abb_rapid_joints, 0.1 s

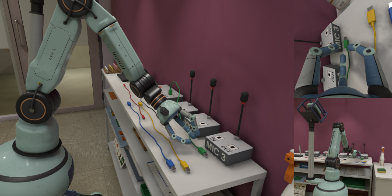R joints 12 9 130 -116 34 -31, 452 -237 53, 50 -64 -58, -35 46 -82, 28, tips 0 -22 146, 19 11 146, -19 11 147. Torso joints 156. Base. Camera 113 -781 424, 29 89 -35, 95 -31 0
MoveAbsJ [12.4,9.5,129.7,-116.1,33.7,-31.3], vmax, fine, tool0;
g_MoveTo 28.0;
Set_thumb [0.0,-22.1,146.5];
Set_index [19.0,11.1,146.4];
Set_middle [-18.9,11.1,146.6];
Set_torso [156.2];
Set_base [0.0,0.0,0.0];

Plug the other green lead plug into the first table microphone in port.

MoveAbsJ [14.6,13.0,126.9,-120.4,32.6,-28.6], vmax, fine, tool0;
Set_thumb [0.0,-22.6,146.3];
Set_index [18.9,11.2,146.5];
Set_middle [-18.8,11.1,146.6];
Set_base [0.0,-0.1,0.0];
